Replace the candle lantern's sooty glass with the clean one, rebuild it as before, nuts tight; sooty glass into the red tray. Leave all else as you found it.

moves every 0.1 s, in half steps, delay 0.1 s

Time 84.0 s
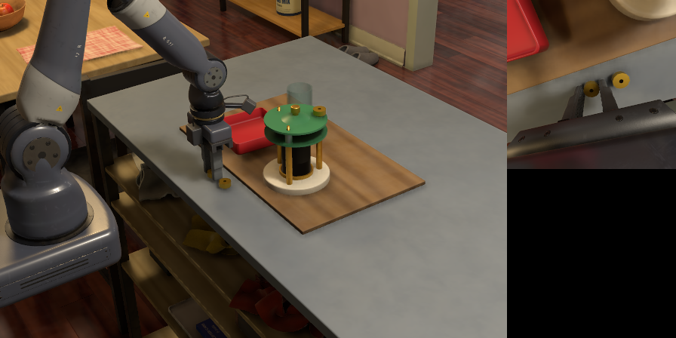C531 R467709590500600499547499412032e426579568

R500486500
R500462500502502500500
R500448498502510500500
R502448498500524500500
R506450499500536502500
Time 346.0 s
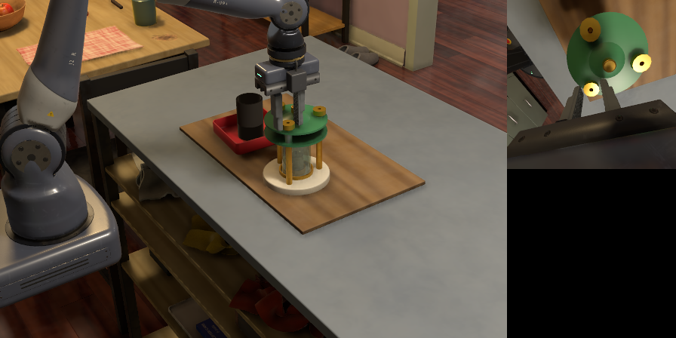C531 R506672571500600500585500553032e430579557

R498498498500396500500
R500498498500434500500
hold
hold
R498500500500500500500
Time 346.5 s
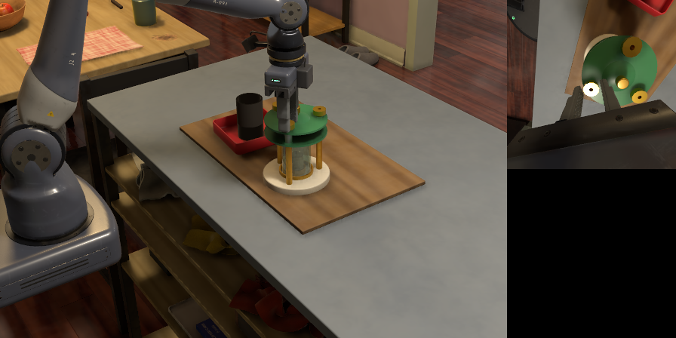C531 R506672571500600500540500592032e430578557

R498500500500500500468
hold
hold
R500498500
R500498500500508500500
R500498500500546500500
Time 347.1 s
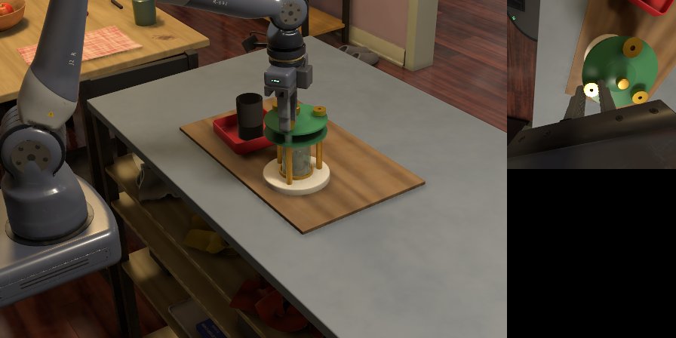C531 R505672571500600500540500592023e430578557

R500498500500586498500
R500498500500604498500
R500498500500608498500
R500498500500608498500
R500498500500610498500
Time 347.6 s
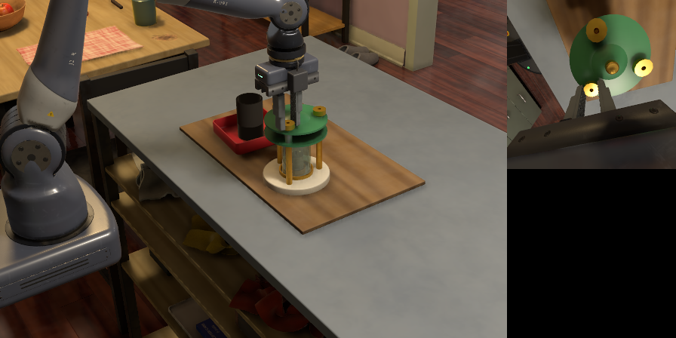C531 R505672571500600500591500542023e430579557

R500498498502608498500
R498498498502608498500
R498498498500610498500
R498498500500610500500
R498498500500608500500
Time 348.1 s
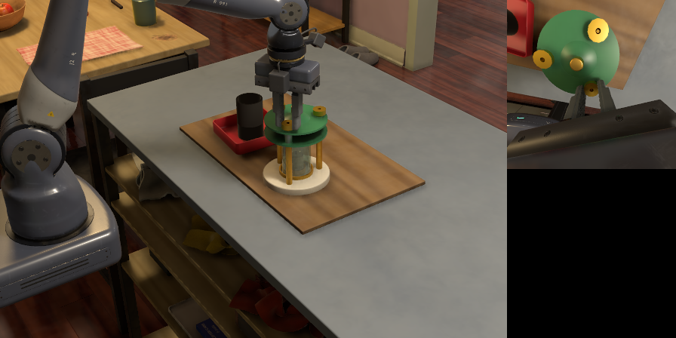C531 R506672571500600500583500444023e430579557

R498498500500608498500
R498498500500608498500
R498498500500608500500
R498498500500610500500
R498498500500608500500
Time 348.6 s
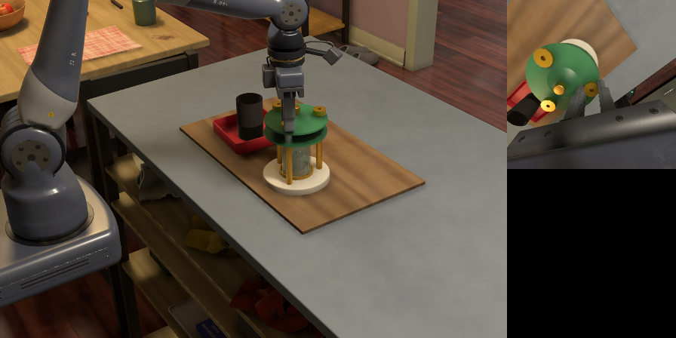C531 R506672571500600500506500400023e430579557

R498498500500608498500
R498500500500610498500
R498500500500610500500
R498500500500606500500
R498500500500590500500
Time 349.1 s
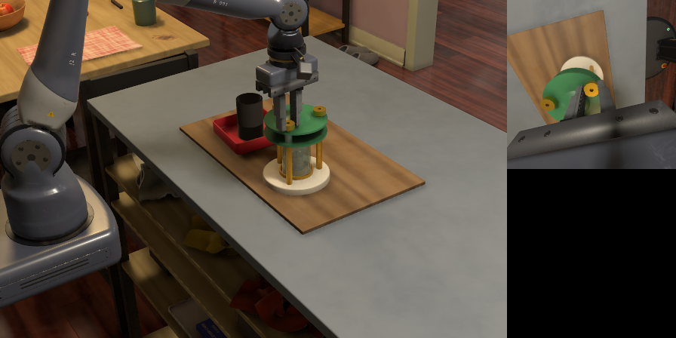C531 R506672571500600500413500451023e430579557

R498500500500572498500
R498500500500554498500
R498500500502540500500
R498500500502522500500
hold
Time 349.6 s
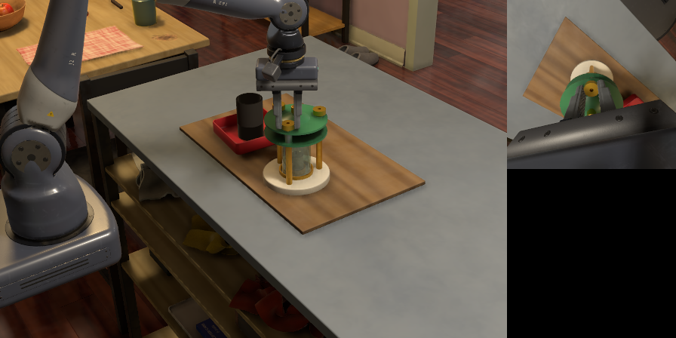C531 R505672571500600500401500511023e430578557

hold
R498500500500502500513
hold
hold
R500498500
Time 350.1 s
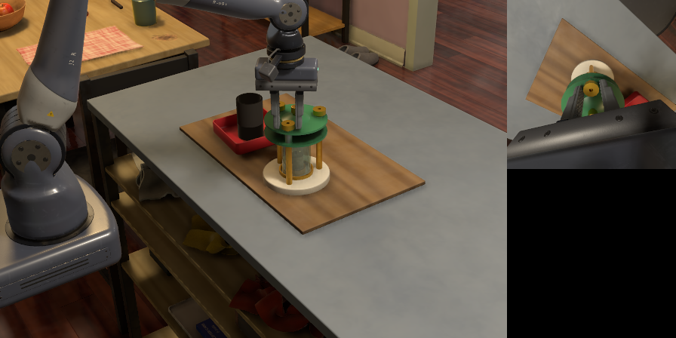C531 R505672571500600500401500514035e430578557

R500494500
R500476498
R498458498
R498452498
R498460500
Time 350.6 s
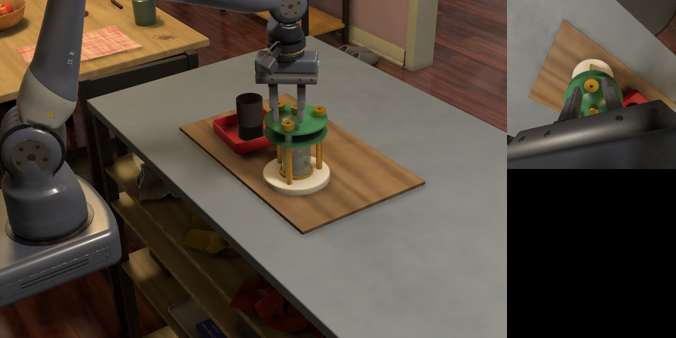C531 R505667571500600500401500514036e428578556

R500476498
R500492498
hold
hold
R491482505500488500540
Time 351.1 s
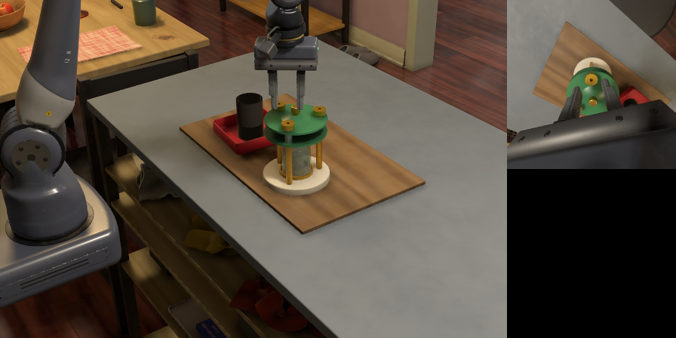C531 R505662571500600500401500514036e426577556

R483464511500476500540
R480454513500470500540
R478450513500468500540
R478448513500468500540
R478450513500468500540
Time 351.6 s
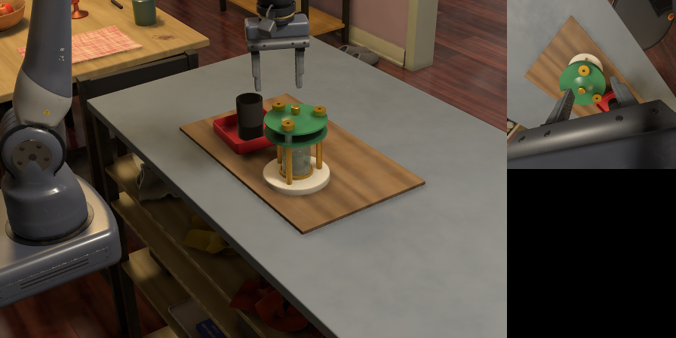C531 R501651574500600500400500490069e421575556

R478450513500468502536
R478452513500470502500
R481458511500474500500
R485466508500478500500
R492482503500488500500
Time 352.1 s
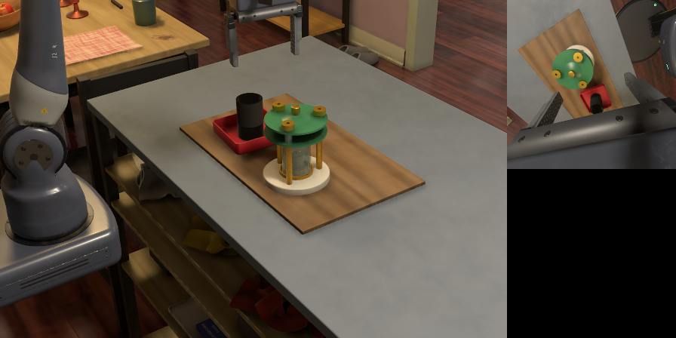C531 R496639578500600500407500464110e415573556

R498494500
hold
hold
hold
hold
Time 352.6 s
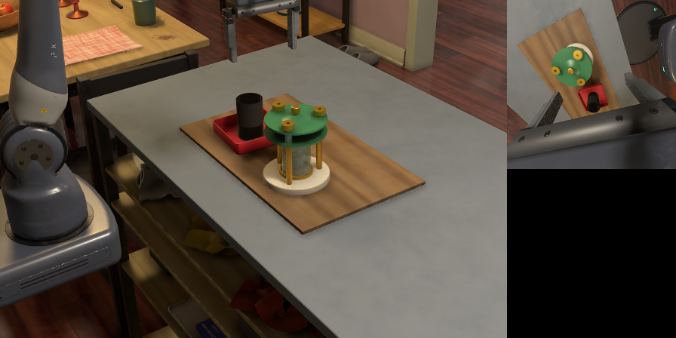C531 R495638578500600500408500460110e414573556

hold
hold
hold
hold
hold
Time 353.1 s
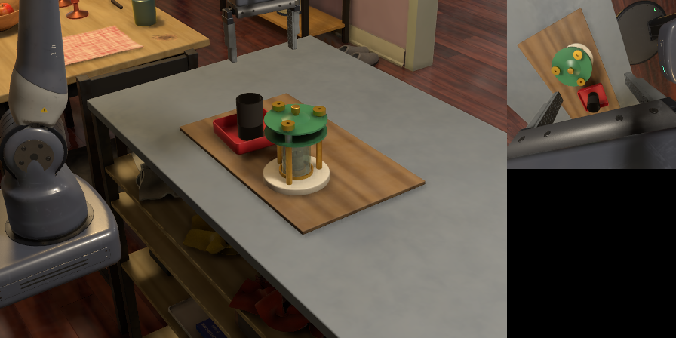C531 R495638578500600500408500461110e414573556

done
